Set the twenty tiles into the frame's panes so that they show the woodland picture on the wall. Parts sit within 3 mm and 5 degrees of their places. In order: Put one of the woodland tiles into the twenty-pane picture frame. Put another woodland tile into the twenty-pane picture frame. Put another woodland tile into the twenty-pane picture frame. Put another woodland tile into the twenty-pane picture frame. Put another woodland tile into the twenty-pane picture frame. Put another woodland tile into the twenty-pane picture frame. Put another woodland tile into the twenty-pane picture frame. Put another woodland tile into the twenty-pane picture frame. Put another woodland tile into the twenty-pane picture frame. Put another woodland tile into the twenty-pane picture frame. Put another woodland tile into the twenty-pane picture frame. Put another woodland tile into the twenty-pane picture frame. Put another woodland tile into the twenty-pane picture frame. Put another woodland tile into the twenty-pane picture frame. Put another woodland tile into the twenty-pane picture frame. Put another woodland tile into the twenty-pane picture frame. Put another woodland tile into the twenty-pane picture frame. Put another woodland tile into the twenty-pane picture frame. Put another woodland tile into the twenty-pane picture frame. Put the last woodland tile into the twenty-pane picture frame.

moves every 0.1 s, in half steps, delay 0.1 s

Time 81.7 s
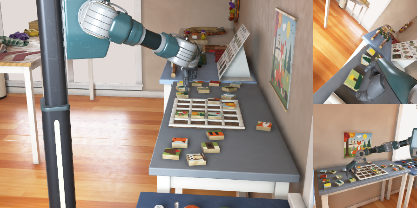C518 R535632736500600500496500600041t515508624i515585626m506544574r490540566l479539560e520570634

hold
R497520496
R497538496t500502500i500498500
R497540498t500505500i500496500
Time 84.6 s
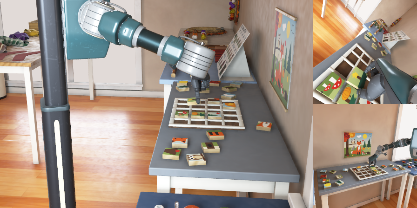C518 R543626661511599500508499600032t515513624i515577625m506545563r490543556l478542551e523562556

R513516399497504496500
R508518420499504497500
R505516446499504497500
R501510473498502499500
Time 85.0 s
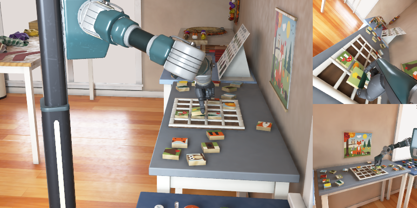C518 R545629641514599499511499599032t515513624i515577625m506545563r490543556l478542551e515559542

hold
R497500501
hold
hold
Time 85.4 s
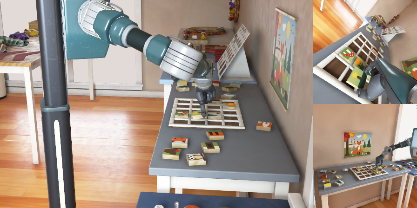C518 R545630639514599498511500599032t515513624i515577625m506545563r490543556l478542551e514559542

hold
hold
hold
R496498503
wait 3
R494512503500498500500
R491524504500496500500
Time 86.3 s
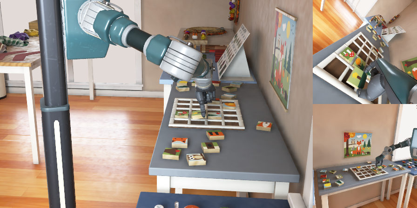C518 R545630639514599498511500599032t515513624i515577625m506545563r490543556l478542551e515559542

R491526504
R495520504
R495514502
R493506501t501509499i501492499
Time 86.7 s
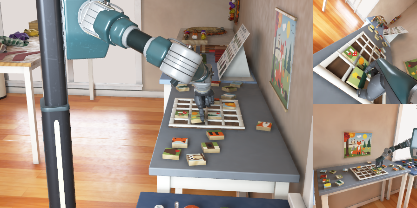C518 R544636640514599498509500600032t515513624i515577625m506545563r490543556l478542551e515562543

R493500501t500503500i500497500
R492500502t500499500i500501500
R495500502t500499500i500501500
R496500500t500498500i500502500
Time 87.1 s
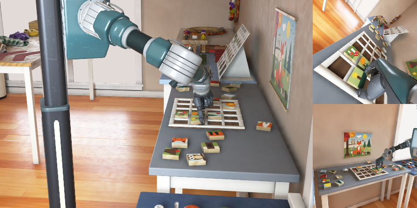C518 R543636640514599498510500600035t514512624i515579625m506545563r490543556l478542551e514562543

Rt500498500i500502500
Rt500497500i500502500
Rt500499500i500503500m500499503r500499502l500499501
Ri500502500m500500506r500497503l501497503
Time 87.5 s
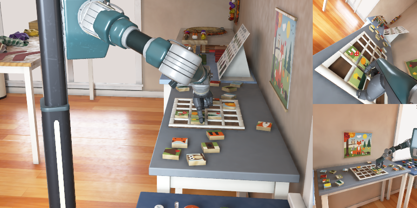C518 R542636639514599498509500600038t514510624i515581625m506545563r490543556l478542551e514562543

Rm500500506r500498506l501498505
Rm500500506
R497498501t500503500i500499500m500499506r500500507l500500506
R497492501t500504500i500496500l500500504
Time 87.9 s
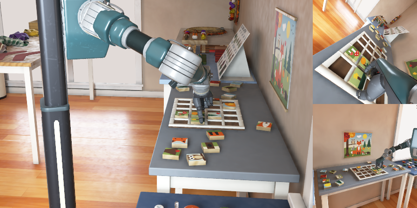C518 R542636639514599498509500600038t515510624i515582625m506544570r490541562l479539556e514562543

R497486501t501508500i501491500m500499500r500500501l500500501
R499478502t501510499i501489499m500500497r500500497l501500497
R497472501t500499500i500502500m500500501r500500501l500500501
R497470494500496500500r500500502
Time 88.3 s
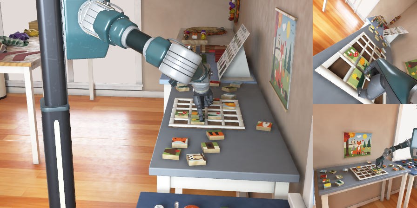C518 R543633639514599498510500600024t515519624i516573625m506543571r490541563l479539557e514560542

R495472484500490500500t500496500i499506500r500500502l500500502
R494480469499480502500t500494500i500506500r500500501l500500501
R492488457499472502500t500494500i500506500e487468474
R492492445499466502500
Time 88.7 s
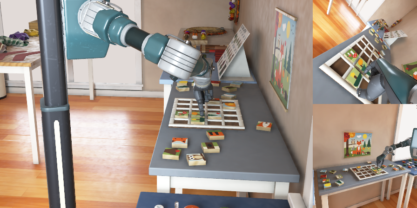C518 R542628635513599500499500600035t515512624i515581625m506543574r490541566l478539559e512555537

R491496438498462503500
R487498429500454504500
R488498420500448504500
R485500407497440505500
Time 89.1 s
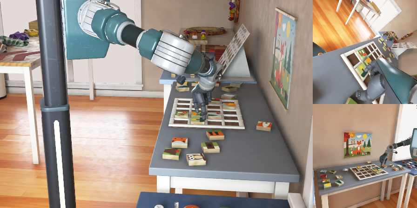C518 R539627620511599503469500595041t515508624i515585625m506543574r490540566l478539560e506552531

R483500394497430505500
R481500382497424505500
R481498375495420504500
R482500373494418503500e491486491
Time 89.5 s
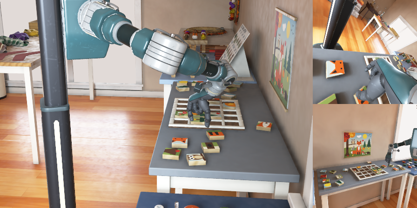C518 R535627597505600506427500568041t515508624i515585625m506543574r490540566l478539560e501550527

R482502373492418502500e491484491
R482512380490422501500
R483520392490430501500
R486520414492444502500
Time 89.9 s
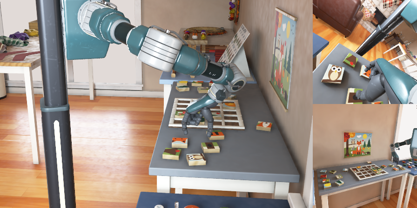C518 R531629571501600503402501517041t515508624i515585625m506543574r490540566l478539560e498548524

R488516439493460501500
R493510467494478499500
R497504489
R498502499498498499500
